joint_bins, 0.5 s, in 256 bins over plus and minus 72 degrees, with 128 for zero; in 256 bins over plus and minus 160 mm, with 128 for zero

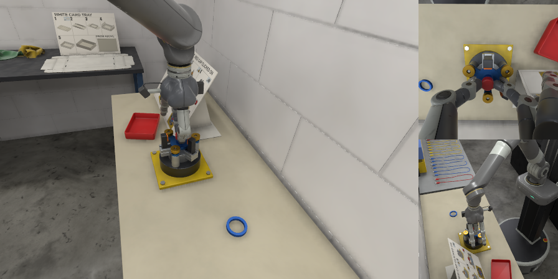R joints 3 33 14 91 -27 67 -72, 642 76 137, -1 0 -100, 37 93 0, 22, tips 0 -25 175, 30 115 165, 0 20 177, -30 114 165. Torso joints 755. Camera 337 -386 523, 54 59 -60, 77 -64 7

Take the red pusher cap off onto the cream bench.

128 127 128 127 128 130 127 11 128 128 128 128 121 132 128 128 128 128 118 134 128
